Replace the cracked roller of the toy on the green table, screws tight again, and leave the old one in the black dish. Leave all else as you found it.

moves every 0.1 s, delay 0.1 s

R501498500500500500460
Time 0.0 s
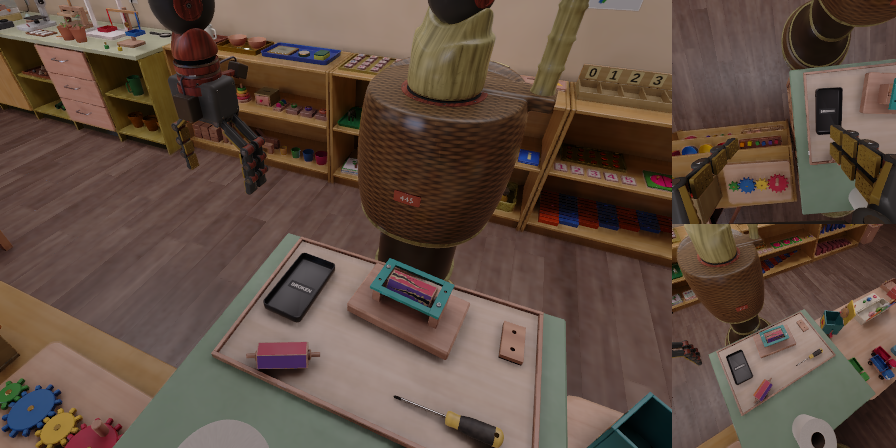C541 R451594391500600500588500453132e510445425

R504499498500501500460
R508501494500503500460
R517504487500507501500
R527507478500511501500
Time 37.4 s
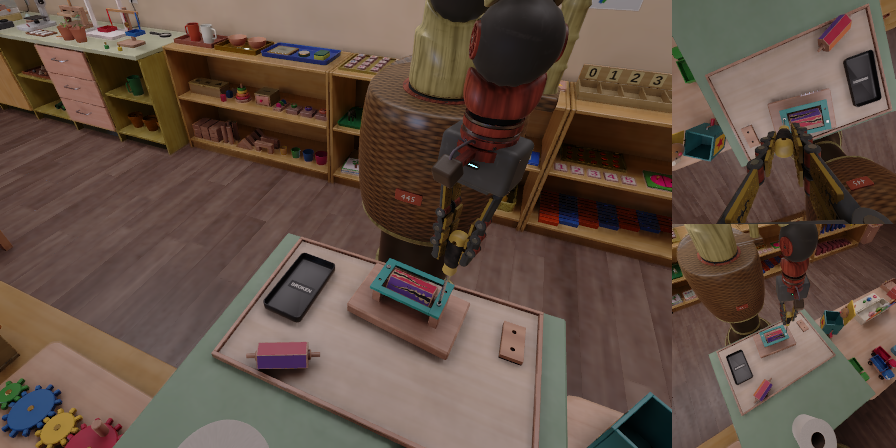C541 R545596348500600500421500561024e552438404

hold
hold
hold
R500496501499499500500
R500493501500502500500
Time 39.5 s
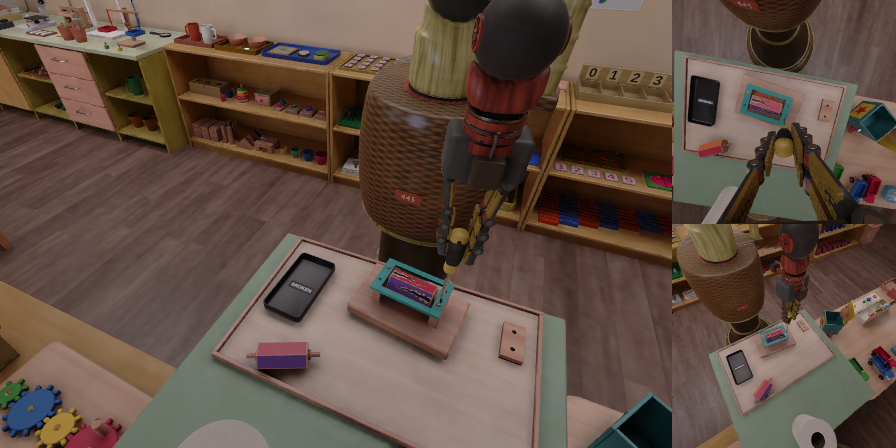C541 R545594349500600500595500469024e553438406

R500498501500562500500
R500498501500562500500
R500499501500562500500
R500499501500562500500
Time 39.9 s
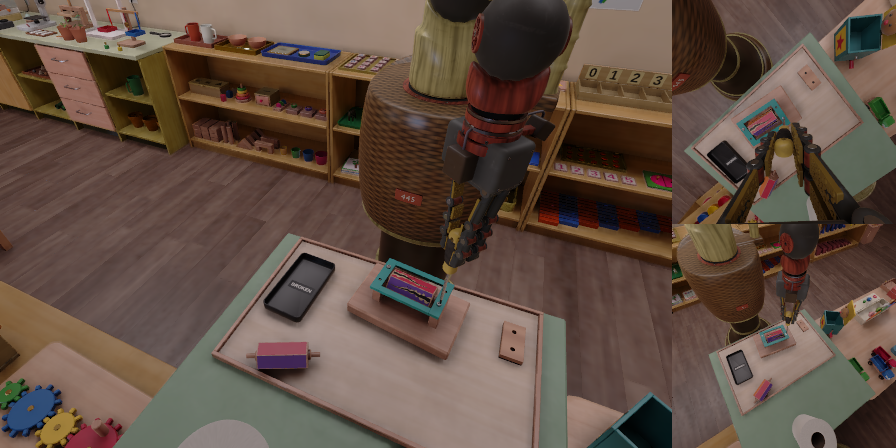C541 R545595349500600501535500406024e553438405

R500502501499562501500
R500504501499553501500
R500504502500512500500
R500502503500467499500
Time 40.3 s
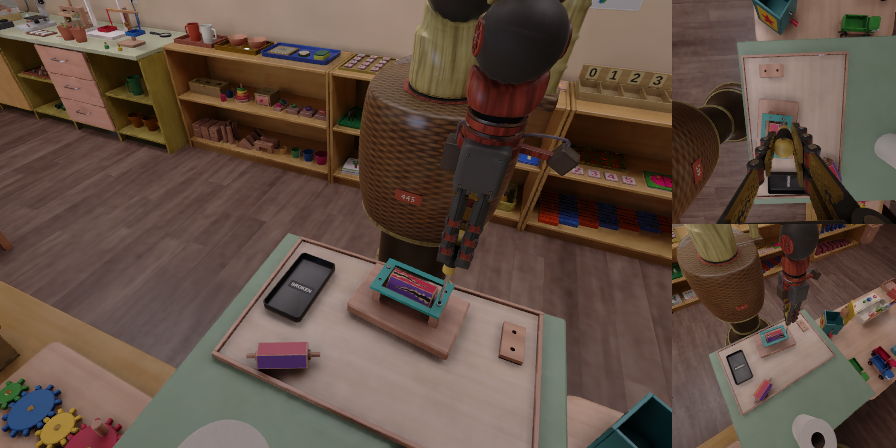C541 R545595348499600500453500412024e553438405

R500503504500443499500
R500503504500437500500
R499503503500437500500
R499503503500437500500
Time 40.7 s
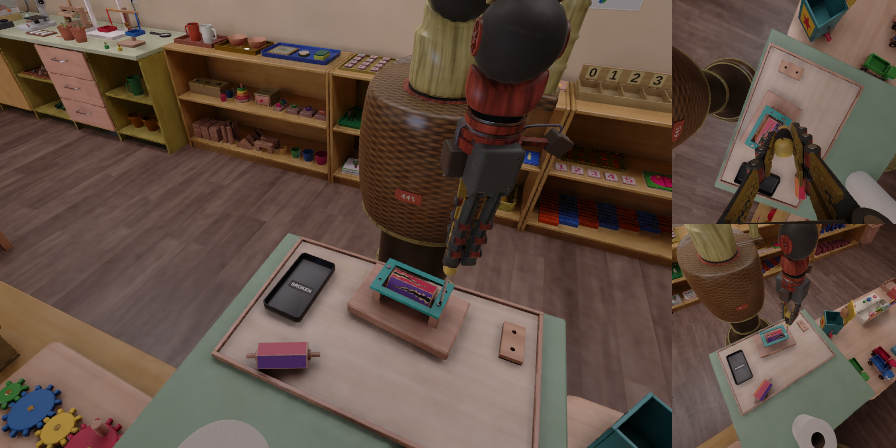C541 R546595349500600500514500401024e553438405

R499503502500437500500
R499503502500436501500
R499503502500436501500
R499502503500437500500
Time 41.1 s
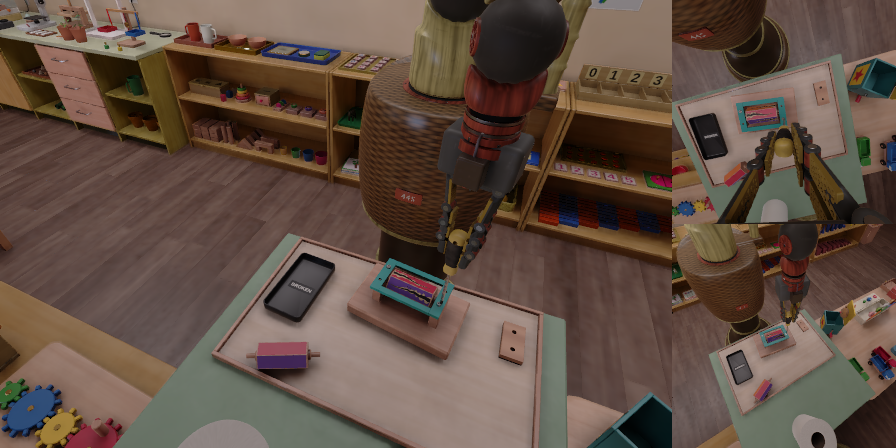C541 R545595349500600501586500449024e552438405

R499502503500437500500
R499502503500437500500
R499502502500437500500
R499502502500437500500
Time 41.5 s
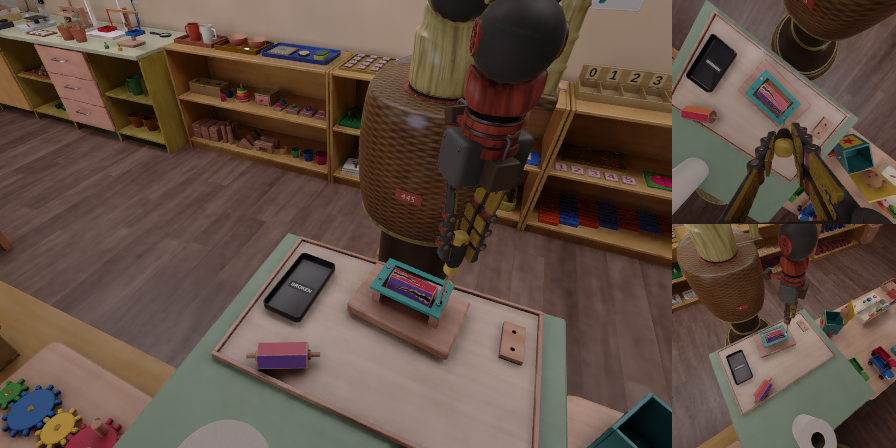C541 R545595349500600500593500536024e552438405

R499502502500437500500
R499502502500437500500
R499502502500437501500
R500502502500436501500
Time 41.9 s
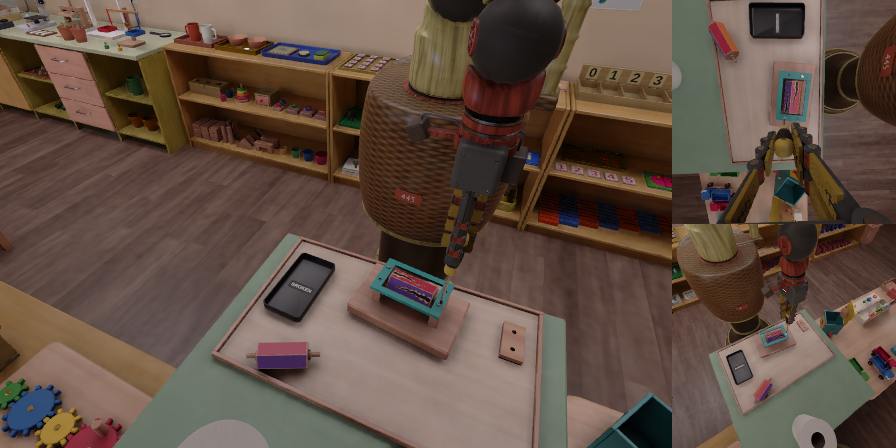C541 R545595348501600500531500595024e552438405

R500502502500436501500
R500502502500437500500
R499502502500437500500
R500502502500441500500
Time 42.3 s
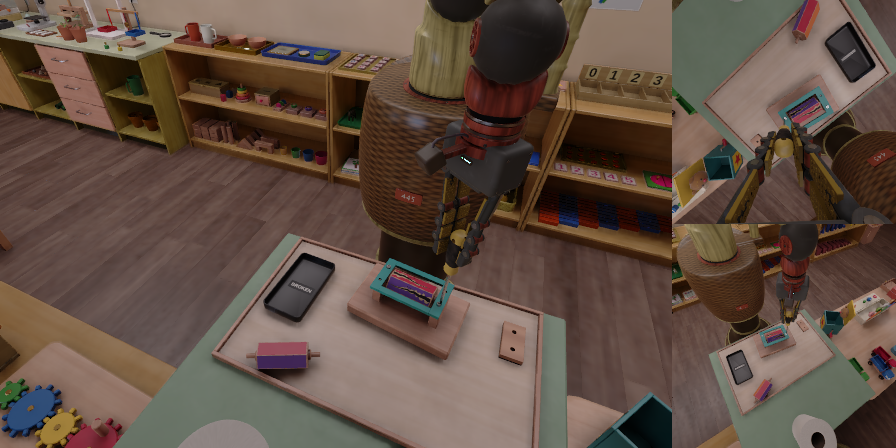C541 R545595348500600500444500583024e552438404

R500502503500462501500
R500501502499484500500
hold
hold
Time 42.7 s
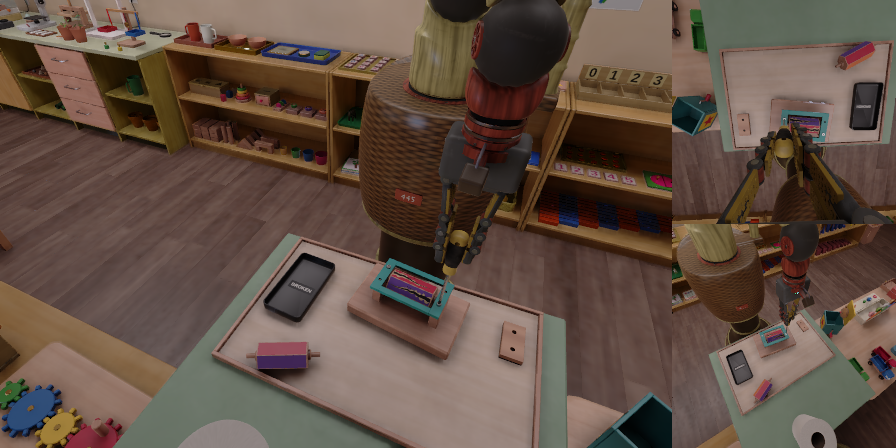C541 R545596348500600501409500541024e552438404

R500495502
R500492502500501500500
R499492502500506500500
R498494503500513500500
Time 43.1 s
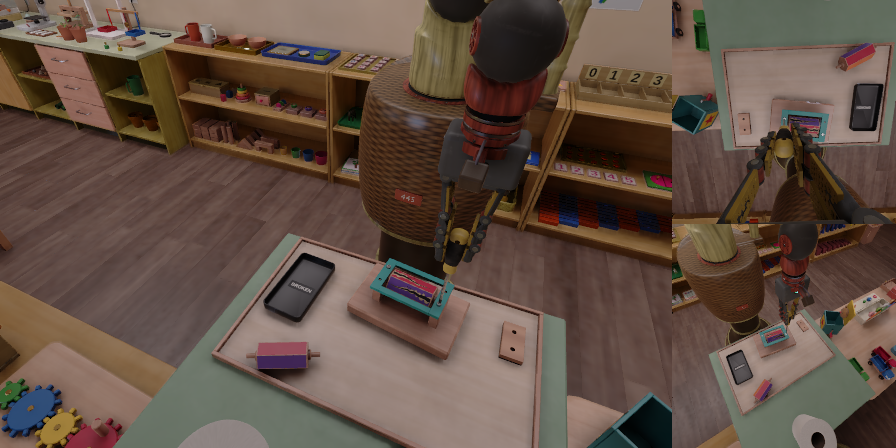C541 R545595349500600500409500541024e553438405

R496495505500525500500
R495495506500537500500
R494495507500547500500
R494494509500554500500
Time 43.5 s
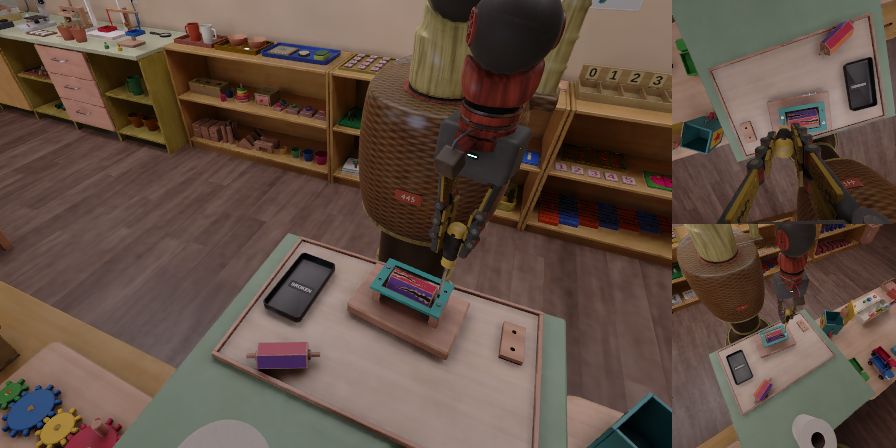C541 R544593350500600500428500569024e552437407

R494494510500557500500
R494495509500558501500
R493496509500558501500
R493497509500558500500
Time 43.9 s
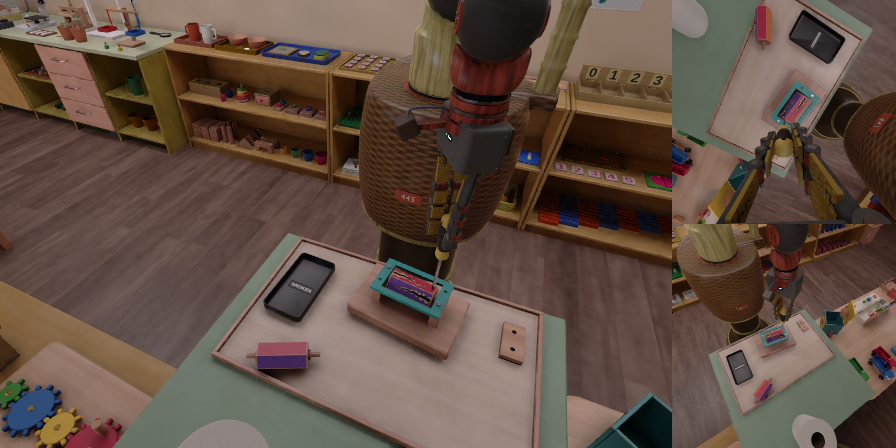C541 R541591353500600500500500600024e551435411

R493498510500558500500
R493498509500558500500
R494498509500557500500
R494498510500557500500
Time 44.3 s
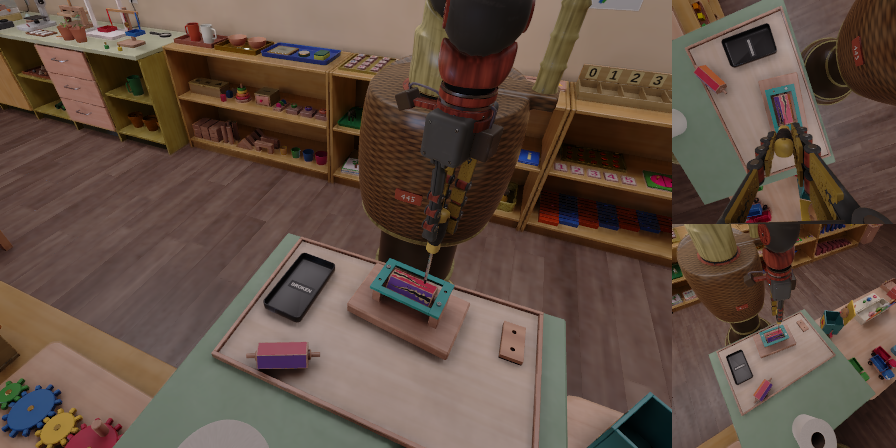C541 R539591357500600500575500566024e551434413

R494499510500558500500
R493499510500558500500
R493498509500558500500
R493498509500558500500
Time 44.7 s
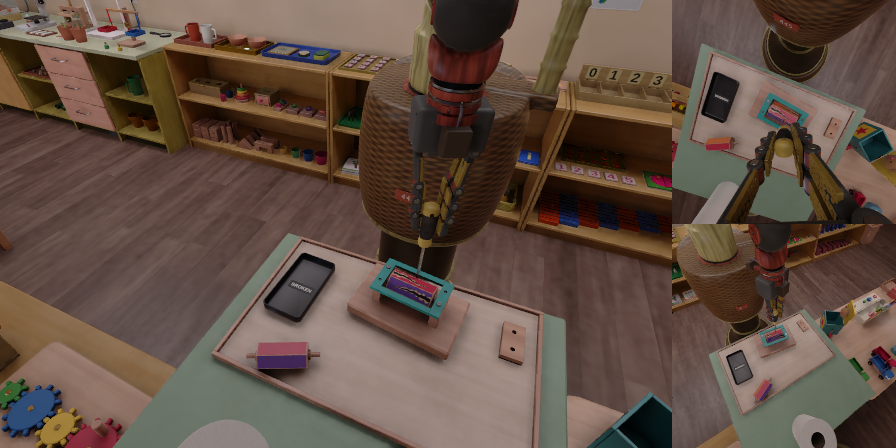C541 R536591360500600500599500489024e550434415

R494498509500558500500
R494499510500558500500
R494499510500558500500
R494499509500558500500
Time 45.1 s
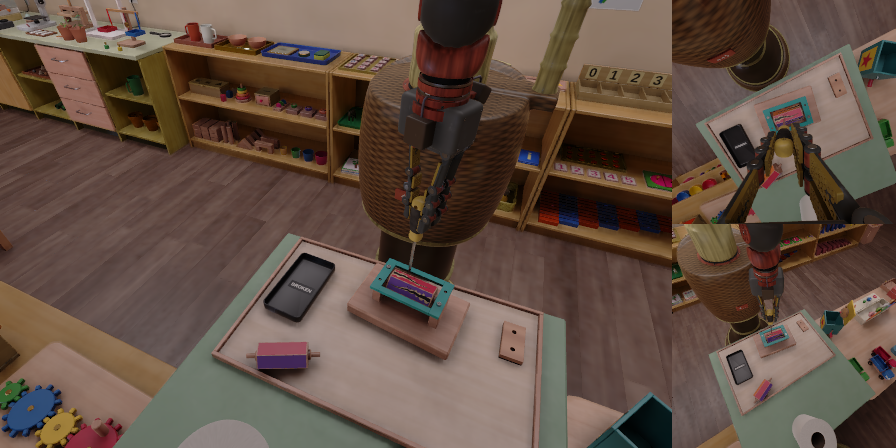C541 R533591363500600500558500419024e549433417

R493498509500558500500
R493499509500558500500
R493499509500558500500
R493500509500557500500
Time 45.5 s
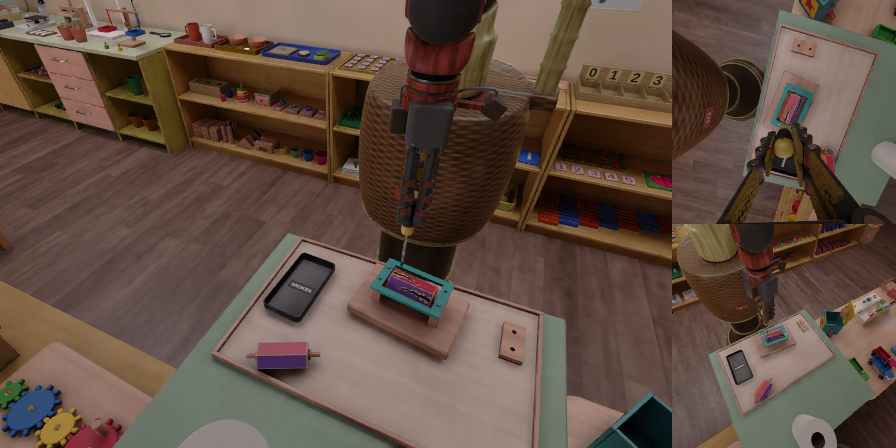C541 R531591367500600500478500403024e548433419

R493501508500557500500
R494502508500557501500
R494502507500552501500
R495502507500544500500
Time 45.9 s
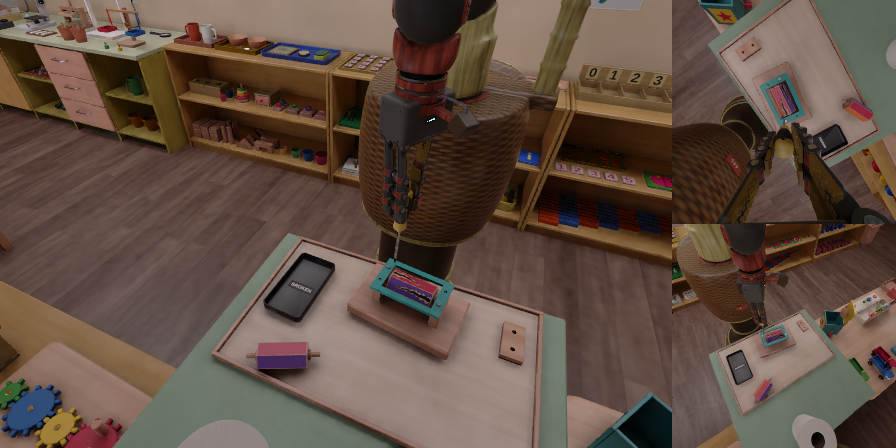C541 R528592370500600500413500451024e547433420

R496501505500532500500
R498500503500520500500
R499499502500509500500
R500499502500503500500
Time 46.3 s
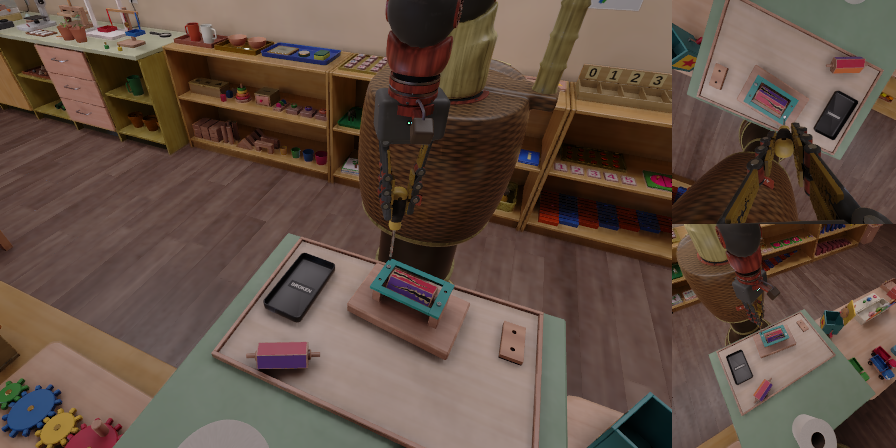C541 R527593371500600500400500498024e546433420

hold
hold
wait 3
R499499500
R499502499
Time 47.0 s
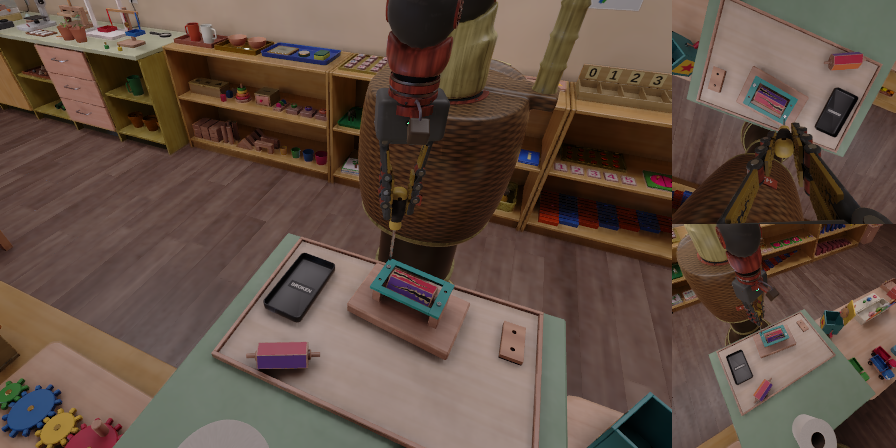C541 R527593371500600500400500500024e546433420

R498503499
R498504499
R499504499
R500504501
